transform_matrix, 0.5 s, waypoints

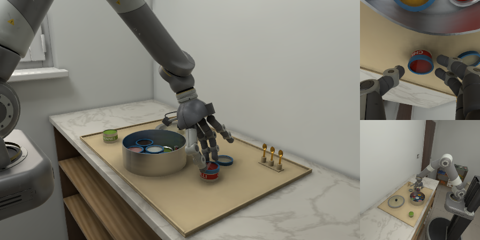R 575 -101 930, 12 -39 -91, 92 38 -4, 64, tips 0 -45 176, 30 42 178, 0 43 178, -30 125 157. Base. Camera 25 -630 1300, 61 73 -32, 77 -64 1
matrix: -0.361 0.925 0.121 0.575 0.840 0.378 -0.389 -0.101 -0.405 -0.039 -0.913 0.930; gripper: 0.064; thumb: 0.000 -0.045 0.176; index: 0.030 0.042 0.178; middle: 0.000 0.043 0.178; ring: -0.030 0.125 0.157
base: 0.000 0.000 0.000

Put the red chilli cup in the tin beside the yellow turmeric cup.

matrix: -0.355 0.928 0.115 0.575 0.842 0.371 -0.392 -0.102 -0.407 -0.042 -0.913 0.915; index: 0.030 0.043 0.178
base: 0.000 0.000 0.001
